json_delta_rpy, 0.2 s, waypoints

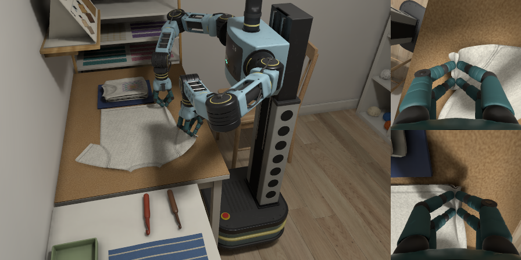R 389 -166 807, -1 0 -100, -100 1 1, 0, tips 19 -9 128, 19 7 128, -19 9 128, -19 -8 128. L 320 117 834, 0 0 -100, 87 49 0, 0, tips 18 9 129, 19 -7 128, -19 -8 129, -19 8 128. Base. Camera 533 1154 1640, -18 -78 -60, -98 22 0

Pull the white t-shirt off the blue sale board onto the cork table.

{"right": {"position": {"x": 6.5, "y": -0.4, "z": 8.5}, "thumb": {"thumb_x": 0.0, "thumb_y": 19.4, "thumb_z": -11.0}, "index": {"index_x": 0.0, "index_y": -27.7, "index_z": -18.9}, "middle": {"middle_x": 0.0, "middle_y": -29.5, "middle_z": -20.0}, "ring": {"ring_x": 0.0, "ring_y": 29.6, "ring_z": -19.9}}, "left": {"position": {"x": 16.6, "y": 0.1, "z": 23.5}, "rotation": {"roll": 0.0, "pitch": 0.0, "yaw": -4.1}, "thumb": {"thumb_x": 0.0, "thumb_y": -19.9, "thumb_z": -11.0}, "index": {"index_x": 0.0, "index_y": 28.8, "index_z": -19.9}, "middle": {"middle_x": 0.0, "middle_y": 30.9, "middle_z": -21.1}, "ring": {"ring_x": 0.0, "ring_y": -30.0, "ring_z": -21.0}}, "base": {"forward": -0.1, "left": 0.0, "turn_left": 0.0}}
